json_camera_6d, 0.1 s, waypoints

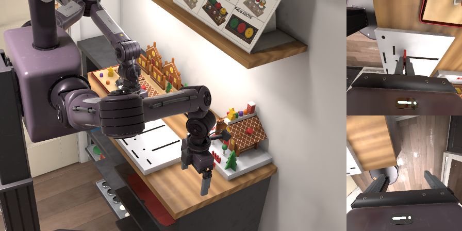R 63 188 1400, -6 80 59, 45 55 -70, 110. L -144 26 1802, 8 91 40, 84 -28 46, 5. Base. Camera 1169, 6 -80 -59
{"right": {"position": [0.063, 0.188, 1.400], "rotation": [0.889, -0.226, 0.398, 0.453, 0.552, -0.700], "gripper": 0.110}, "left": {"position": [-0.144, 0.026, 1.802], "rotation": [-0.531, -0.302, 0.792, 0.843, -0.281, 0.459], "gripper": 0.005}, "base": [0.000, 0.000, 0.000]}

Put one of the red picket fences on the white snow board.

{"right": {"position": [0.063, 0.188, 1.400], "rotation": [0.889, -0.227, 0.397, 0.453, 0.551, -0.700], "gripper": 0.110}, "left": {"position": [-0.158, 0.040, 1.782], "rotation": [-0.518, -0.305, 0.799, 0.852, -0.269, 0.450], "gripper": 0.000}, "base": [0.000, 0.000, 0.000]}
